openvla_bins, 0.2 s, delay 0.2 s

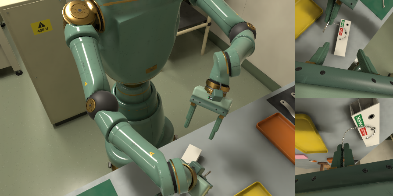R 155 237 765, 49 28 83, -66 -51 56, 5. L 157 95 792, -31 91 29, -86 -39 34, 70. Camera 1645, 0 -67 -75

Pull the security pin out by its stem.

130 138 139 132 144 152 0 128 128 128 128 128 128 162
